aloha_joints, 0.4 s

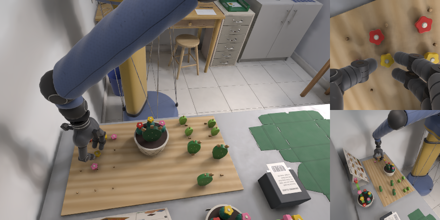R joints 87 54 130 103 53 -10 23, 61 -842 60, 0 -1 -100, -4 100 -1, 24, tips 0 -24 176, 15 23 178, -15 23 178. Torso joints 894. Base. Camera 411 -1126 740, -15 65 -75, 96 28 4
[1.525, 0.950, 2.274, 1.795, 0.922, -0.178, 0.398, 0.16, 0.000, -0.024, 0.176, 0.015, 0.023, 0.178, -0.015, 0.023, 0.178, 0.894, 0.000, 0.000, 0.000]

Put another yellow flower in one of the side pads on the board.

[1.511, 0.957, 2.301, 1.781, 0.907, -0.180, 0.403, 0.16, 0.000, -0.024, 0.176, 0.015, 0.023, 0.177, -0.015, 0.022, 0.178, 0.894, 0.000, 0.000, 0.000]
